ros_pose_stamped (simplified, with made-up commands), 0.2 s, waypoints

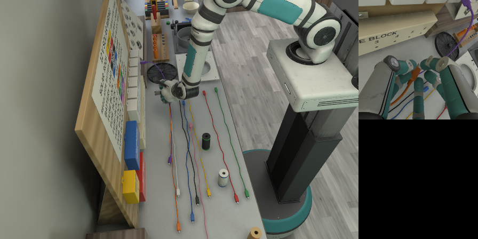R 605 -159 188, 42 -66 -62, -90 -35 -24, 22, tips 0 -19 147, 18 -5 147, 11 15 147, -11 17 147, -19 -7 147. Base. Camera 561 767 1059, -1 -65 -76, -100 8 -5
pose: {position: {x: 0.6054, y: -0.1594, z: 0.1879}, orientation: {x: 0.712, y: -0.549, z: 0.412, w: 0.148}}
gripper: {position: 0.0222}
thumb: {thumb_x: 0.0000, thumb_y: -0.0185, thumb_z: 0.1466}
index: {index_x: 0.0182, index_y: -0.0054, index_z: 0.1467}
middle: {middle_x: 0.0114, middle_y: 0.0149, middle_z: 0.1466}
ring: {ring_x: -0.0111, ring_y: 0.0167, ring_z: 0.1469}
little: {little_x: -0.0189, little_y: -0.0075, little_z: 0.1467}
base: {forward: 0.0000, left: 0.0000, turn_left: 0.000}

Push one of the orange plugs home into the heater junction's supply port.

pose: {position: {x: 0.6022, y: -0.1783, z: 0.2040}, orientation: {x: 0.752, y: -0.491, z: 0.424, w: 0.114}}
gripper: {position: 0.0190}
thumb: {thumb_x: 0.0000, thumb_y: -0.0179, thumb_z: 0.1461}
index: {index_x: 0.0177, index_y: -0.0052, index_z: 0.1463}
middle: {middle_x: 0.0114, middle_y: 0.0148, middle_z: 0.1466}
ring: {ring_x: -0.0131, ring_y: 0.0063, ring_z: 0.1439}
little: {little_x: -0.0139, little_y: 0.0020, little_z: 0.1435}
